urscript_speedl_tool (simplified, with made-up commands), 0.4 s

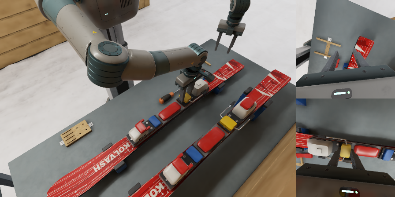R 156 671 488, 0 100 1, -79 0 -62, 39. L 418 656 818, 0 100 0, 91 0 -41, 60. Base. Camera 801, -3 81 58, 100 4 0

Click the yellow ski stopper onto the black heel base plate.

right: speedl(in_tool([-0.001, -0.001, 0.006, 0.00, 0.00, 0.00]), a=5)
right: rq_move(197)
left: speedl(in_tool([0.000, 0.000, 0.000, 0.00, 0.00, 0.00]), a=5)
left: rq_move(135)
set_base([0.000, 0.000, 0.000])
